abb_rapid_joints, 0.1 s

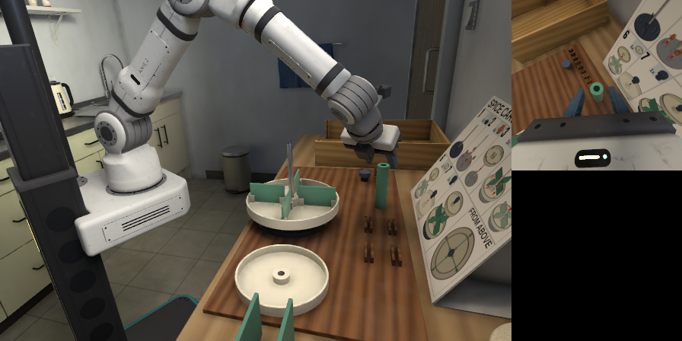R joints 65 39 93 57 48 70, 450 -518 143, 67 5 -75, 8 -100 0, 46. Torso joints 469. Base. Camera -226 -860 428, 60 71 -38, 74 -67 -8
MoveAbsJ [65.5,38.8,92.8,57.2,48.1,70.0], vmax, fine, tool0;
g_MoveTo 46.3;
Set_torso [468.8];
Set_base [0.0,0.0,0.0];

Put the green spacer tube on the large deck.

MoveAbsJ [64.5,42.3,92.7,60.5,46.2,66.5], vmax, fine, tool0;
Set_base [0.1,0.0,0.0];
